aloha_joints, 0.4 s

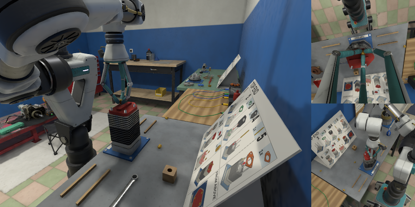R joints 119 21 -79 124 -62 94 -122, 268 15 188, 0 0 -100, 68 74 0, 8, tips 0 -10 199, 8 4 199, -10 5 199. Torso joints 259. Camera 612 -451 392, -37 86 -36, 92 39 -2
[2.076, 0.370, -1.374, 2.165, -1.085, 1.641, -2.123, 0.04, 0.000, -0.010, 0.199, 0.008, 0.004, 0.199, -0.010, 0.005, 0.199, 0.259]

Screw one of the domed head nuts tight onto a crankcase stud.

[2.246, 0.407, -1.544, 2.171, -1.013, 1.493, -1.208, 0.00, 0.000, 0.002, 0.195, -0.009, -0.005, 0.192, 0.006, -0.004, 0.193, 0.260]
